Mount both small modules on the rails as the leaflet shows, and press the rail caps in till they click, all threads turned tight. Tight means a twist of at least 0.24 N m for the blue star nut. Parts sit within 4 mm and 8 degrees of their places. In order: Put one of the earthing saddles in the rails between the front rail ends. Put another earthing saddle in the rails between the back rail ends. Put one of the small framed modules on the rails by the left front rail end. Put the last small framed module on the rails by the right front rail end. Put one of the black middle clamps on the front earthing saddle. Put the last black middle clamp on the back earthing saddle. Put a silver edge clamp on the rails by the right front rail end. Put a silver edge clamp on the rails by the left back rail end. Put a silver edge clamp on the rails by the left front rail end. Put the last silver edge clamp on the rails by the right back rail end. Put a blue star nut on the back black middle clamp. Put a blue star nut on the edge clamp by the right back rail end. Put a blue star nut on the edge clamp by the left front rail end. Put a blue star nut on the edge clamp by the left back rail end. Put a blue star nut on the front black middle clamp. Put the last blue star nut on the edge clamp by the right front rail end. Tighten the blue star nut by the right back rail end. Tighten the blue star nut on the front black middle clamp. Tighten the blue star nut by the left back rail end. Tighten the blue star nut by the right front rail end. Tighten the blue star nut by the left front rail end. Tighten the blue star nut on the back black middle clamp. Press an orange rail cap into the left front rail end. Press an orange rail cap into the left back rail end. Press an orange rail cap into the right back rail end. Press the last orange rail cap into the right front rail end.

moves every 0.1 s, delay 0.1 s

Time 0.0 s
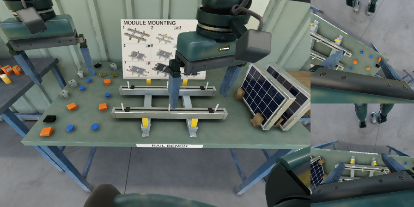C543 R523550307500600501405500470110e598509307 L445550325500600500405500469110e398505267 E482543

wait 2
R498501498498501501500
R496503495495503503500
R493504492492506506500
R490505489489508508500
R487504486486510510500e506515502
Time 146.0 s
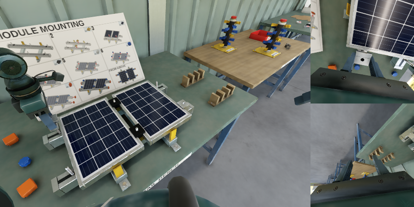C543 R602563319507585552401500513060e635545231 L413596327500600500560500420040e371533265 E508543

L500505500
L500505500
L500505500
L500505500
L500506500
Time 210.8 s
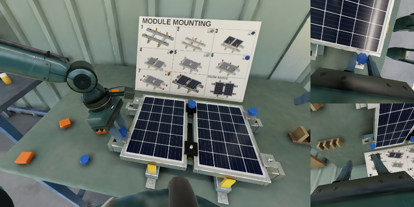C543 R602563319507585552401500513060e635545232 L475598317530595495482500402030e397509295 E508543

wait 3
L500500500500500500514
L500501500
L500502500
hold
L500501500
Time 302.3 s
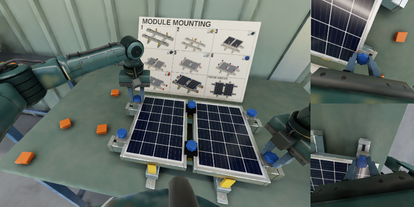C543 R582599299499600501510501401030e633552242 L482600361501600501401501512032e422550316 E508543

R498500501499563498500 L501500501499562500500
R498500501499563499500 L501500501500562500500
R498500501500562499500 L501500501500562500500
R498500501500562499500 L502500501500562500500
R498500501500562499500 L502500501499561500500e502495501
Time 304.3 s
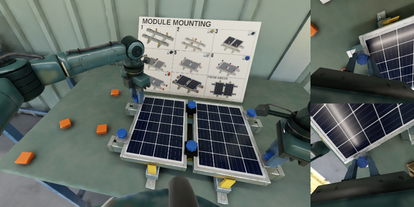C543 R582599298499600500549500587030e632553243 L482600362500600500573500432032e422546316 E508543

R499499500499479500511 L500499500500475500510e500498500
R499499500499457500500 L500499500501451500509
R500499500499446500500 L500500500501439500500
R501500500499445501500 L500501500500439500500e500500500
R500500500499445501500 L500500500500439500500
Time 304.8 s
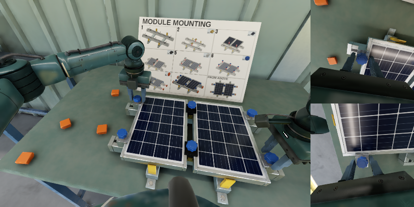C543 R582599298500600500493500600041e632553243 L483600362501600501600499492041e422547316 E508543

R500500500500445501500 L500500500500439500500
R500500500500445501500e501496499 L500501499500439500500
R501500500499445501500 L500500500500438500500
R500500501499445501500 L500500500501438500500
R500500500500444501500 L500500500501439500500e501500501
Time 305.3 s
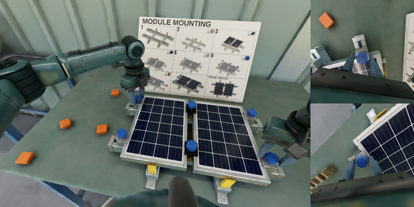C543 R582599298500600499413500549041e632552243 L483600362501600500552499585041e422547316 E508543

R500500500500445501500 L499500500500439500500
R500500500500445501500 L500499500500439500500
R500500500499445501500 L500500500500438500500e501502500
R500500500499445501500 L500501500500439500500
R500500500500445501500 L500501500500439500500
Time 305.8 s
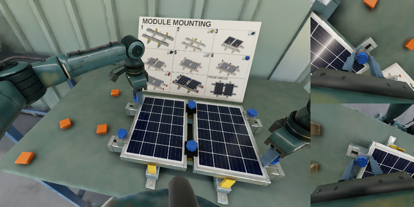C543 R582599298500600500412500453041e632552243 L483600362500600500448500585041e422548316 E508543

R500500500500445501500 L500500500500439500500e500500500
R500500500500444501500 L500499500501438500500
R500500500499444501500 L500499500501438500500
R500500500499445501500 L500500500500439500500
R500500500500449501460e501496499 L500500500500443500460
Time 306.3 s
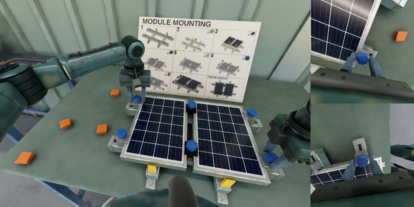C543 R582599299500600499491499400041e632552243 L483600362500600501400500492041e422549316 E508543

R500500500500467501500 L500501500500463500500
R500500500500487500500
hold
R500500501500503500500 L501500500500504500500
R500500501500520500500 L501500500500521500500
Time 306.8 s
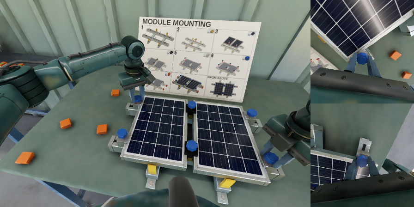C543 R582599298500600500530500405030e633551243 L482600362500600500413500451030e423551316 E508543

R500500501500539499500 L501500500500541500500e500495501
R500500501501550499500 L501500500500552500500
R500500501501551499500 L501500500499554500500
R500500500500550498500 L501500500499554500500
R500500500500550498500 L501500500499554500500
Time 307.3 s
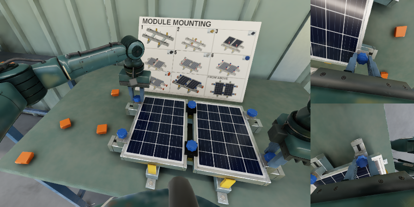C543 R582599299499600500459499409030e633552243 L482600361500600500403500524030e422549316 E508543

R500500500500550498500 L501500500499554500500e501494501
R500499500501550498500 L501500500499554500500
R500499500501550498500e501498499 L501500500499554500500
R499499499500550498500 L501500500499554500500
R499499499500551498500 L501500500499554500500
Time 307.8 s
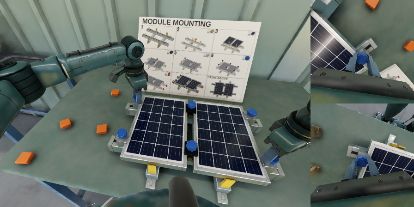C543 R582600299499600500403499475030e632552243 L482600361500600501463499593030e422548316 E508543

R499499499500551498500 L501500500499554500500
R499499499500550498500 L501500500499554500500
R499499499500548498500 L501500500499552500500e503495502
R498499499499538498500 L501500500499541501500
R498499499499527499500 L501500500499530501500
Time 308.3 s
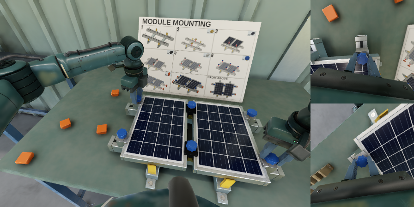C543 R582599299499600501420499559030e632553242 L482600362501600501552499585030e421547316 E508543

R498499499499521499500 L501500500499524501500
R498499499499520499500 L501500500499522501500
R498499500499519499500e500498503 L501500500499521501500
R498499500499519499500 L501500500499522501500
R498499500499520499500 L501500500499522501500
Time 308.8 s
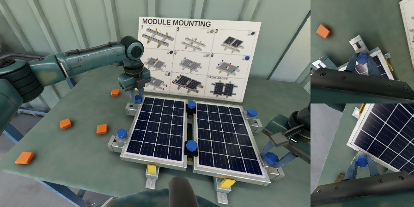C543 R582600299499600501448499585030e632553242 L482600362501600501581499558030e421547316 E508543

R498499500499520499500 L501500500499522501500
R497499500499520499500 L501500500499522501500
R497499500499519499500 L501500500499522501500
R497499500499514500500 L501500500499518501500
R500500500500493500500 L500500500500493500500
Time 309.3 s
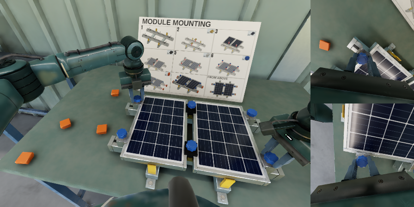C543 R582600299500600500481500598030e632553243 L482600362501600501596499527030e422547316 E508543

hold
hold
hold
hold
R500500500500505500500
R500500500500510500500
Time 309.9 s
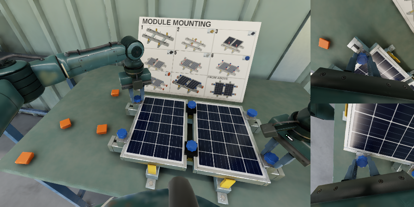C543 R582600298500600501472499596030e633553242 L482600361501600501594499534030e422547316 E508543

R500500500500512500500
R500500500500513500500
R500500501500513500500
R500500501500513500500
R500500501500510500500
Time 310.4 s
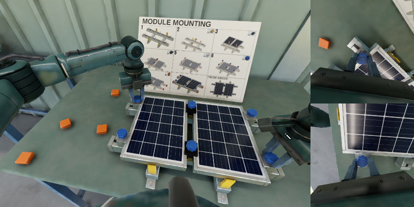C543 R582600298500600500491499600030e633553242 L482600361501600501594499534030e422547316 E508543

R500500501500507500500
R500500501500506500500
R500500500500499500500 L500500500500500500500
hold
hold
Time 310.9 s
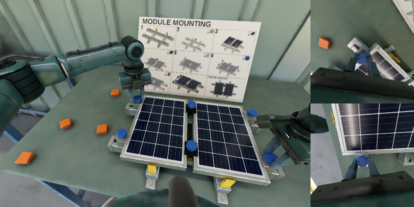C543 R582600298499600501501499600030e633553242 L482600362501600501594499535030e422547316 E508543

hold
hold
R500500500500499500516 L500500500500500500516
hold
hold
hold
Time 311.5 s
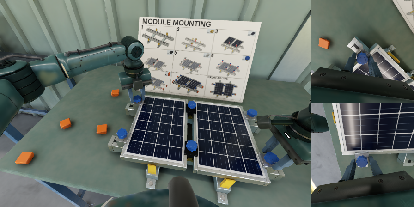C543 R582600298500600501499499600044e633553242 L482600361501600501594499535040e422547316 E508543

hold
hold
R495489506500498500500 L499489495500498500500
R489478513500494500500 L498479490500494500500
R483476520500480500500 L497478487500481500500
R480481524500465500500 L497484484500467500500
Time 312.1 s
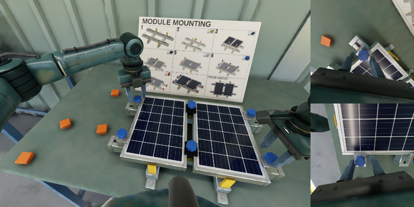C543 R580595301499600500495500600046e631553246 L482596360501600501592499538046e420546316 E508543

R479488524500452500500e486502534 L497488481500455500500
R481492522500444500500e488493529 L496490479500447500500
R483494521500441500500e488492526 L496492479500443500500
R484495520499440501500e488492524 L496494480499442500500
R484496519499440501500e489488522 L497495481499442499500e491497495
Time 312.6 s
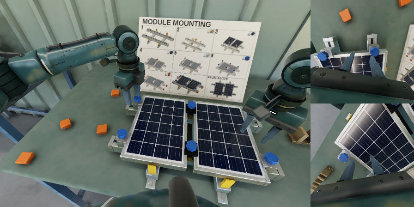C543 R570589312500600501422499563046e625553263 L480590350500600501537499593046e414544313 E508543

R485497519500440501500e488489520 L496496481500442500500e490497496
R485497518500439500500 L496497482500442500500e492499496
R485498518500439500500 L497498482500442500500e492501496
R486498518499440501500 L497498482500442500500e492501496
R486498517499440501500 L497498482500442500500e492499496
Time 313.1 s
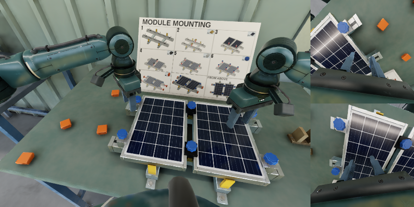C543 R562587322500600500408500460046e618549274 L478588340501600501439500579046e409544311 E508543

R485498517500440501500 L497498482500442500500
R485499518500439500500 L497499481500441500500
R485499518500439500500 L496500481500441500500
R485499518499440500500 L496501481500442500500
R484499518499440501500 L496501480500443500500e491498495
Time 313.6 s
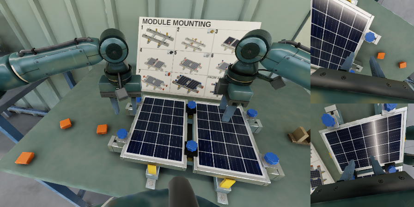C543 R554586331500600500492500400046e610548283 L476587330500600501401500487046e405544309 E508543

R484500518499440501500e483495514 L496502479500445500500
R483500519500440501500e482493514 L497504480500451500500
R483500520500440501500e479494515 L497506482500459500500
R482501520500440500500e479495514 L498508486500470500500
R481502520499441500500 L498509490500481500500
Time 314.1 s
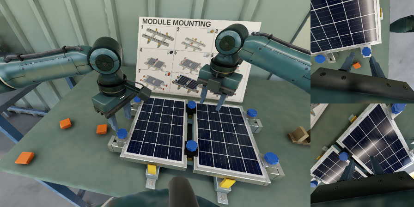C543 R546586341500600500584500446046e600546291 L474589320500600500450500414046e401544306 E508543

R482503520499448501500 L499507494499490500500
R483504518500457501500
R486508515500468501500
R489510512500479500500
R494507508500489500500
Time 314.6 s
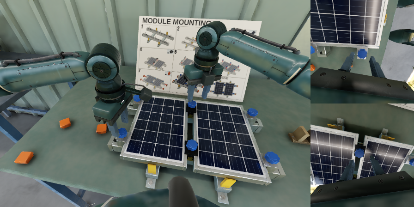C543 R536587350500600500596500528046e588544297 L474590317500600500466500406046e400545306 E508543

R498503503
hold
hold
R499504500501505500500 L500502500501507500500
R499508500501510500500 L500504500501515500500
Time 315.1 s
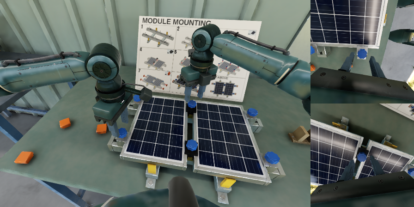C543 R535589352500600500593500537046e586545298 L474590317500600500466500406046e400545306 E508543

R499513500501513501500 L500506500500524499500
R499515500501513501500 L500508500500531499500
R499516500501509500500 L500508500500533500500
R500514500 L500509500500529500500
R500509500 L500513500500519500500
